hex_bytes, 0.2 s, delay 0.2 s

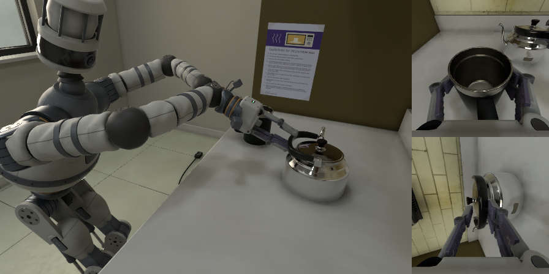R 217 302 597, 85 35 -39, -32 94 15, 32. L 189 343 808, 84 41 -36, -40 0 -92, 89. Camera 421, 1 45 89, 100 -2 0

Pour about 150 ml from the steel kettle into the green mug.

80375381C8A68057FEBCD800800800800800800597
